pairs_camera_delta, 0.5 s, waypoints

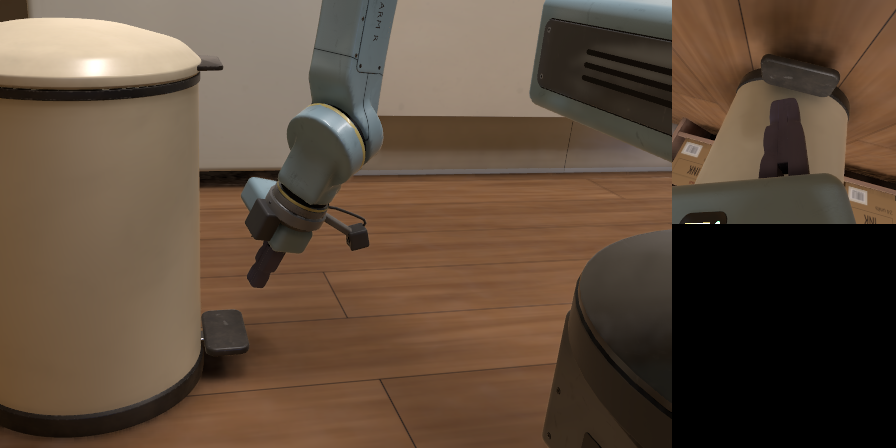R -90 59 816, -46 78 42, 45 61 -65, 0. Camera 462, 6 -93 -36

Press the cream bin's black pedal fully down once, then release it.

position x=-39 y=+46 z=+10 rotation rx=+0.0 ry=+0.0 rz=-0.1
